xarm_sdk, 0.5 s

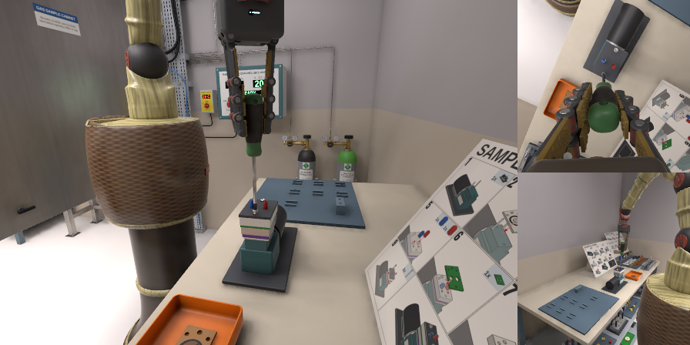R 403 -483 299, -1 1 -100, 95 31 0, 30. Camera 426 -908 336, -4 96 -28, 100 3 -3
arm.set_servo_cartesian([402.7, -483.3, 298.6, -179.8, -0.6, 108.0])
arm.set_gripper_position(195)

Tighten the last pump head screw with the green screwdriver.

arm.set_servo_cartesian([400.9, -483.0, 295.7, -179.7, 0.0, 84.0])
arm.set_gripper_position(0)
